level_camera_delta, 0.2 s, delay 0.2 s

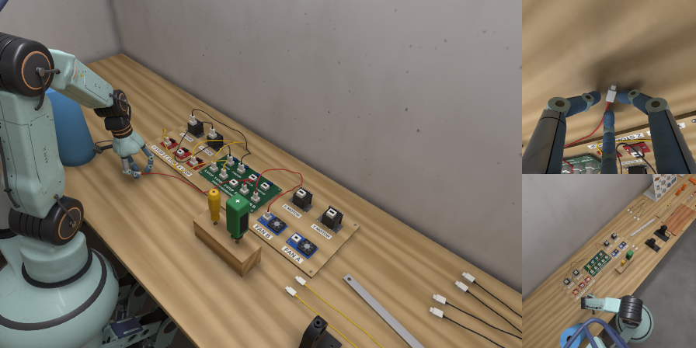R -367 798 845, 14 99 -2, 23 -1 97, 29, tips 0 -23 146, 20 11 147, -19 11 147. Base. Camera 1679, 3 69 73, 100 -4 0

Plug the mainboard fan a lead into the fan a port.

R501482500496515506488t500507498i491494496m509495496 B500500500
